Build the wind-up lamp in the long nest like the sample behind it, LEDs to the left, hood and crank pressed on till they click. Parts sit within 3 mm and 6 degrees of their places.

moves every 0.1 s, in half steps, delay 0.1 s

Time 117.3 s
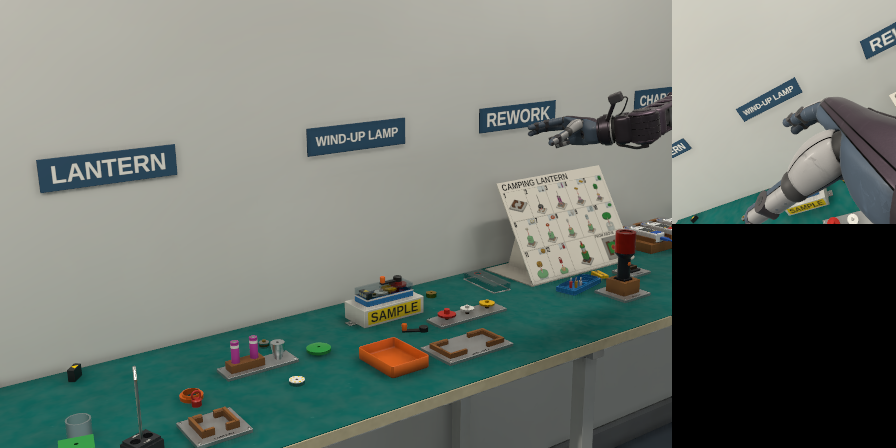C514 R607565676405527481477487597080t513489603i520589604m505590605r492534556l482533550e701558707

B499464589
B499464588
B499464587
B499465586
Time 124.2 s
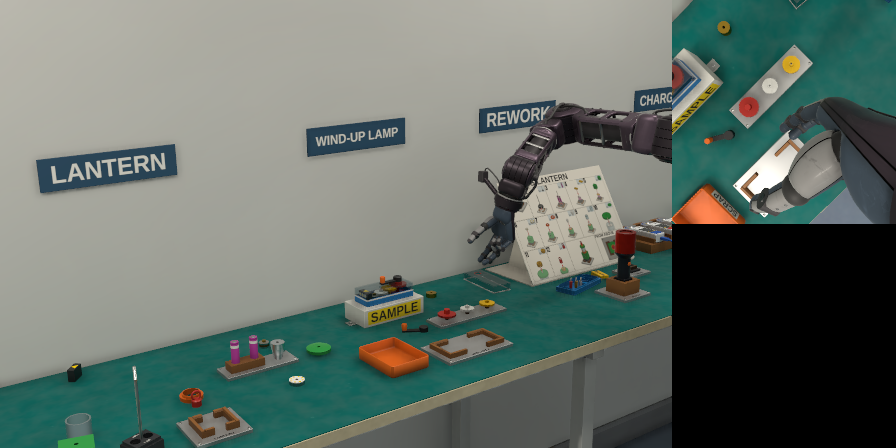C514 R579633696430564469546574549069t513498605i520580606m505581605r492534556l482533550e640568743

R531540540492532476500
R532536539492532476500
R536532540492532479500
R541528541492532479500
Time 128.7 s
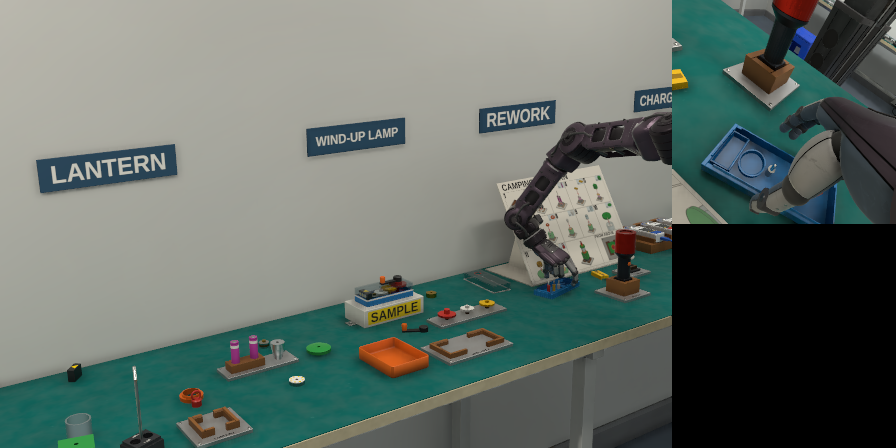C514 R645675764520596519570500429069t513498605i520580606m505581605r492534556l482533550e651582748

R500518497
hold
hold
hold
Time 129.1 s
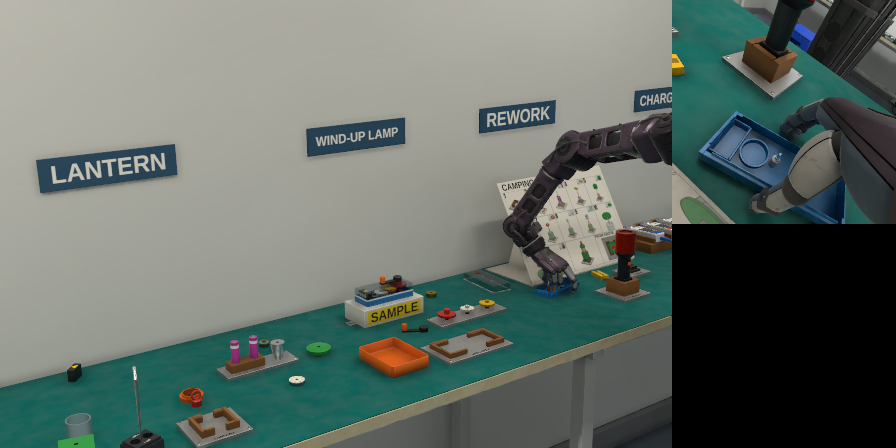C514 R645680764520596519570500429069t513498605i520580606m505580605r492534556l482533550e648585746

R500498500
hold
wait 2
Rt500512500i500489500m500488500
hold
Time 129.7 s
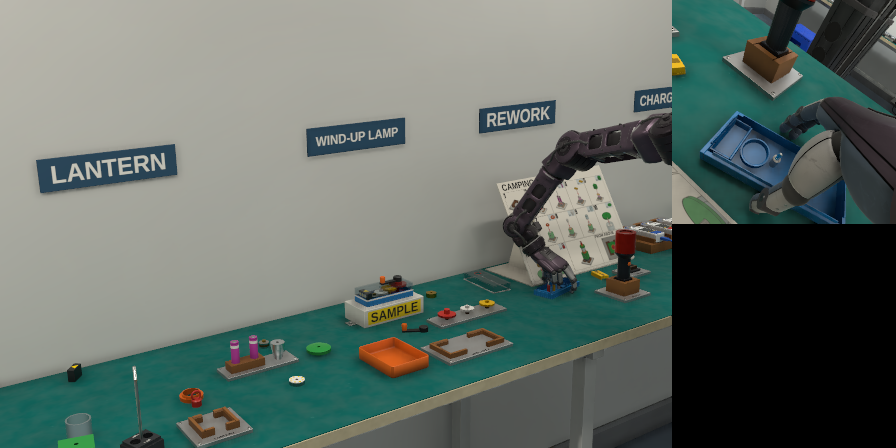C514 R645680764520596519570500429069t513498605i520580606m505581605r492534556l482533550e648585746

Rt500511500i500490500m500488500
Rt500500499i500502500m500501500
Rt500509500i500499500m500498499r500500498l501500498
Rt501518499i499494500m500494499
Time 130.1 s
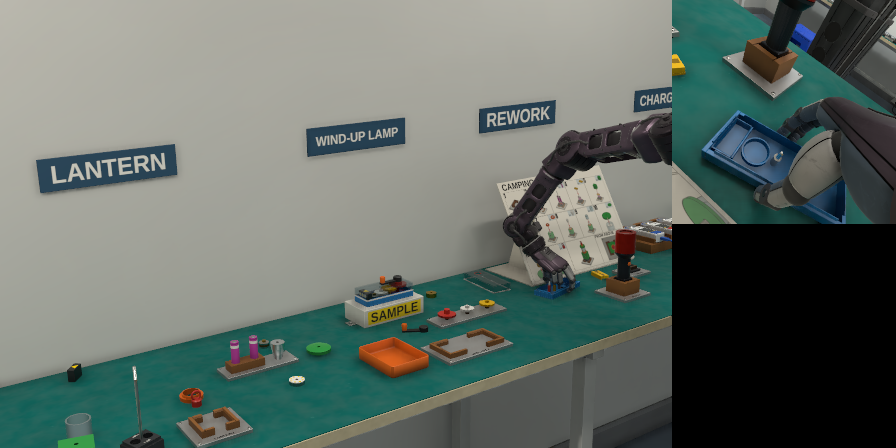C514 R645679764520596519570500429054t513505604i520572606m505572605r492534556l482533550e648585746

Rt501522498i499491499m500490498r500500497
Rt501522497i499487499m500487498l501500498
R501490496500498500500m500486498r500500498
R501474490500496500500t501522496r500500498l500500498
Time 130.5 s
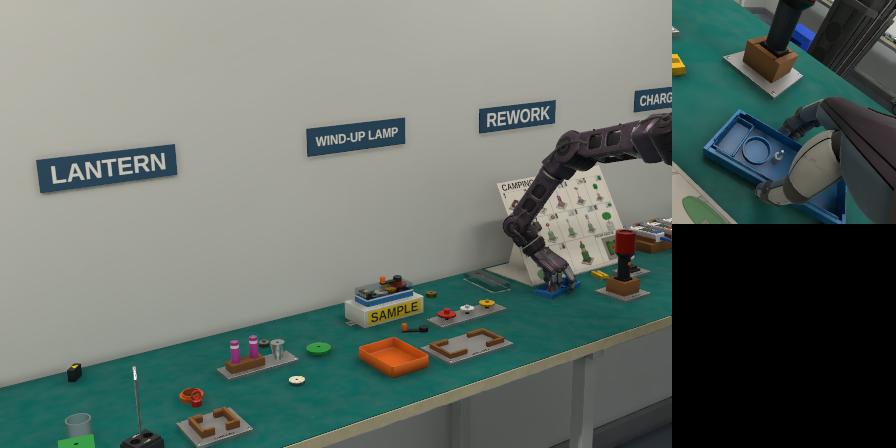C514 R645680764520596519570500429051t513509605i520572605m506572605r492534553l483533548e648585746

R498460476497490500500m499487498r500500498l500500498
R489456456496478502500
R477462445497468503500t502523496r500500498l500500498
R465472447499464504500
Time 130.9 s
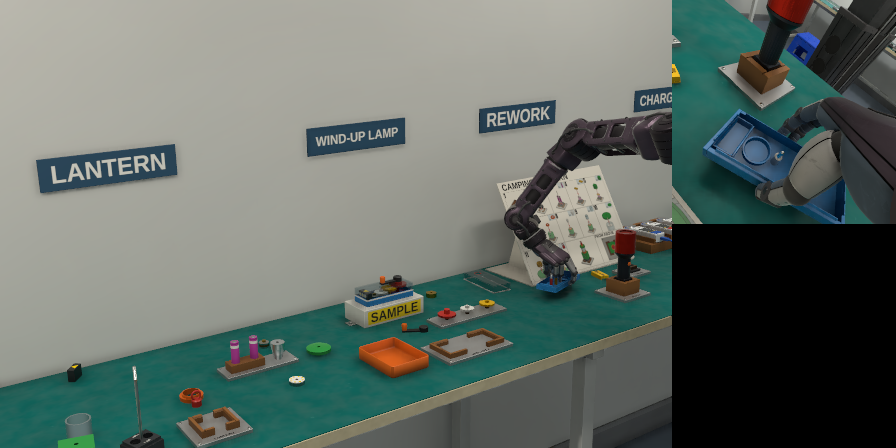C514 R643672758517597519577499437050t513508604i520571606m505571605r492533551l482533546e653579749

R455480452499462507500
R449486457499462507500m500488498r500501498l500501498
R445488462499462507500
R444490463500462506500
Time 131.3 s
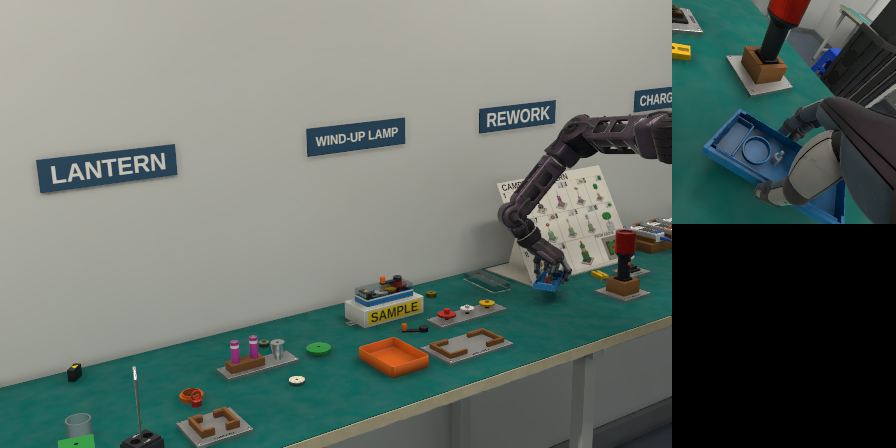C514 R634669749507597522591503459050t513508604i519571606m505571605r492534549l482534544e652577749

R442492462500462506500
R442494462502462504500
R442496462502460504500t500523497r500501499l500501500e454502476
R442496462501460501500e448498470
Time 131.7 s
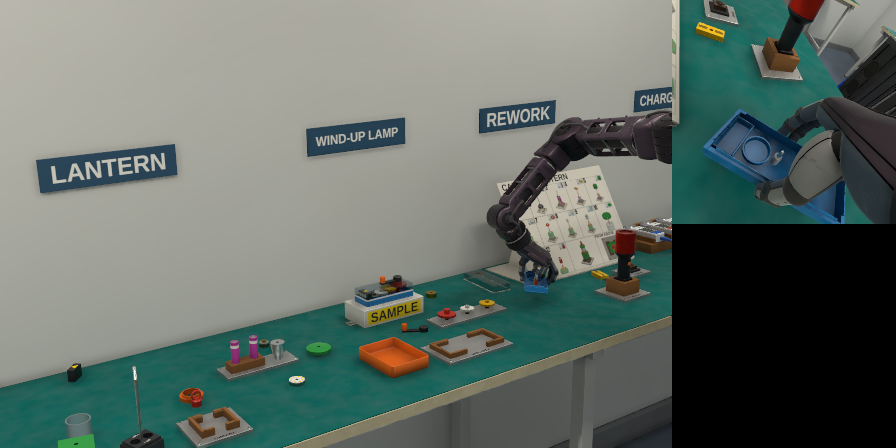C514 R622667742497597523599506485050t513508604i520571606m505571605r492534548l482534543e646578746

R444494460501460501500e450496469
R448494459501460501500e451496467
R449494457503462503500e451494465
R449494455503460503500e452494463
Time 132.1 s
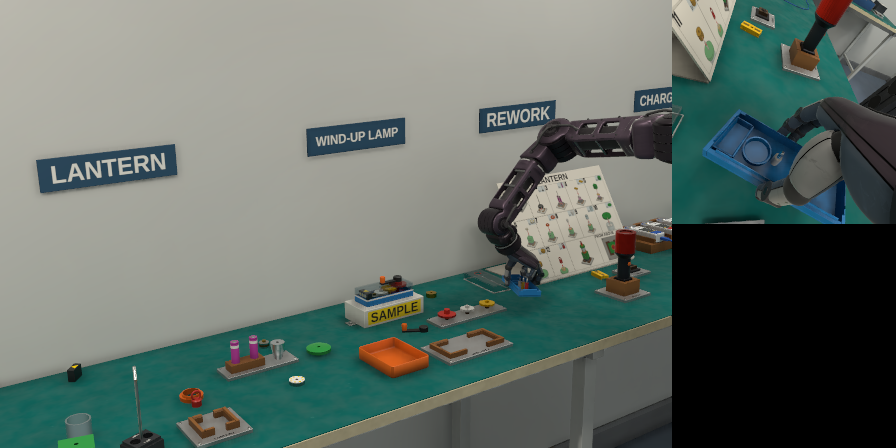C514 R611666734490597522599507513051t512508605i520571606m505571605r492535547l482535543e636577740

R453492453501462501500e457496464
R456492453501460501500e465494467
R456492453500462503500e464496466
R458492452502460504500e465492464
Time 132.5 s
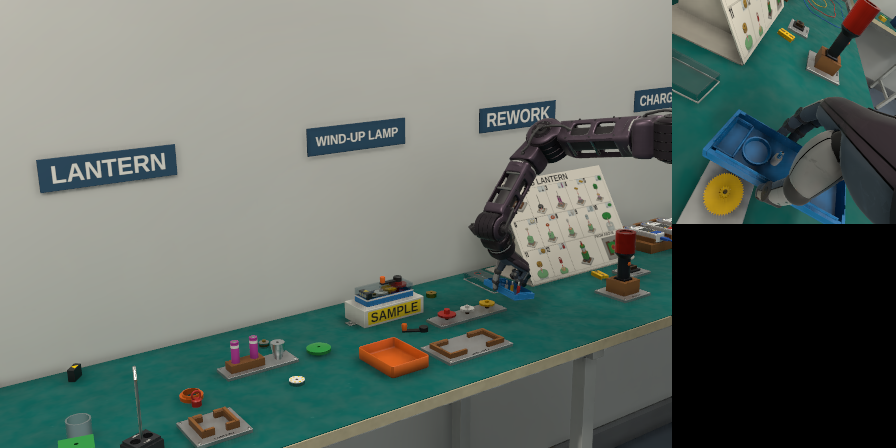C514 R601665725483597519591508540051t512508605i520571606m505571605r492535547l482535543e627576732

R461492452503460503500
R462490450501462501500
R463496449501462501500e468490458
R465494450500460503500e466482454
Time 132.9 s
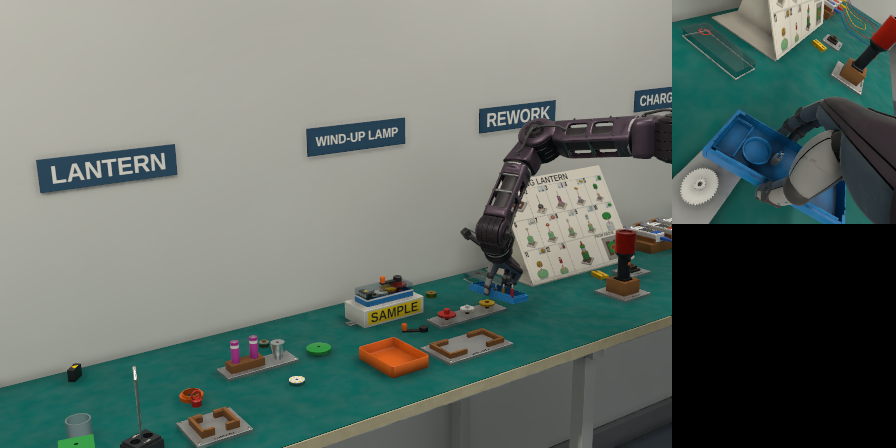C514 R592664715477596515577509563051t512508605i520571606m505571605r492535547l482535543e620575725

R465494450500460503500
R466494449501460501500
R468496450501460501500
R468496450501460501500
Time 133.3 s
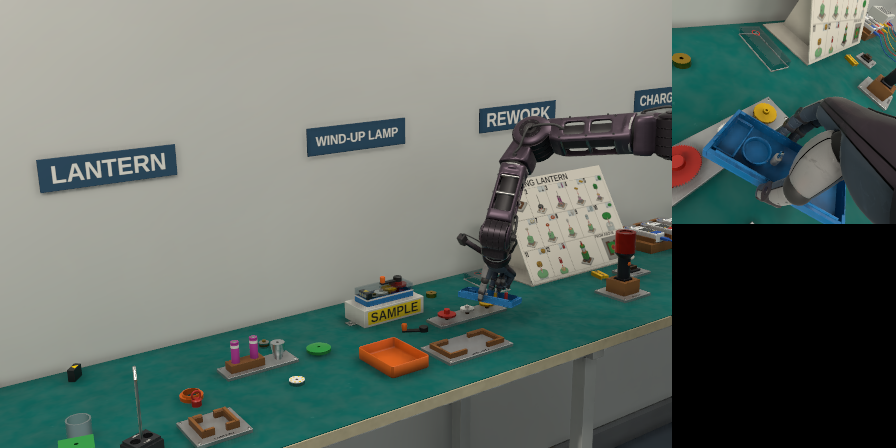C514 R585663704473596508556509582051t512508605i520571606m505571605r492535547l482535543e614572716

R469496451501462501500
R469498451501462501500t502523496r499501500
R469498451503462500500
R469500451504460501500
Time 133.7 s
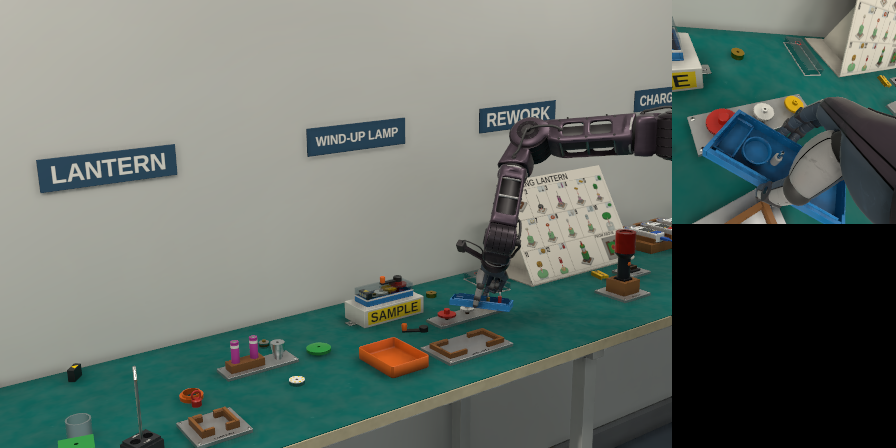C514 R578663694471596501532508594050t512508605i520571606m505571605r492536547l482535543e611572709

R472500451504460501500
R475502454504460501500
R476504455503460500500
R478506457504460501500
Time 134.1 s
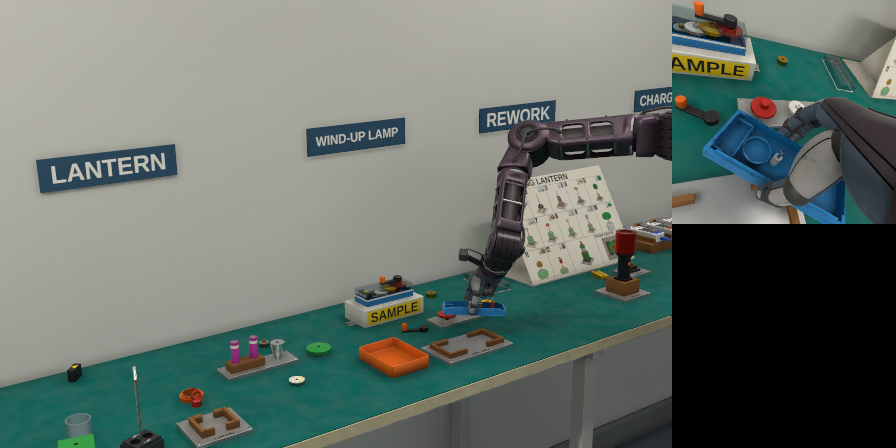C514 R572664685471596496505505600050t512508604i520571606m505571605r491536547l482535543e608573702

R479508458504462501500
R482510458506462500500
R486512462506462500500
R491514463504460501500e498514493
